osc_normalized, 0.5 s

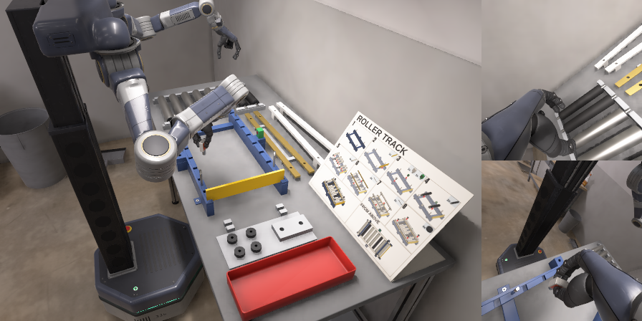R 278 -237 182, -1 -1 -100, -58 81 0, 9, tips 15 34 124, 25 56 126, 7 59 125, -10 43 56, -22 42 51. L 566 341 233, -16 0 -99, -99 0 16, 62, tips 15 -8 124, 24 -85 125, 6 -85 125, -10 -40 66, -21 -39 60. Base. Camera 81 -1111 794, 28 74 -61, 93 -36 -1

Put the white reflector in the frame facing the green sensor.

[-0.148, 0.305, 0.002, 0.005, -0.004, 0.571, 1.00, 0.000, 0.000, 0.000, 0.000, 0.000, 0.000, 0.000, 0.000, 0.000, 0.000, 0.000, 0.000, 0.000, 0.000, 0.000, 0.225, -0.045, -0.201, -0.010, 0.026, 0.000, -0.29, 0.000, 0.000, 0.000, 0.000, 0.000, 0.000, 0.000, 0.000, 0.000, 0.000, 0.000, 0.000, 0.000, 0.000, 0.000, 0.000, 0.000, 0.000]
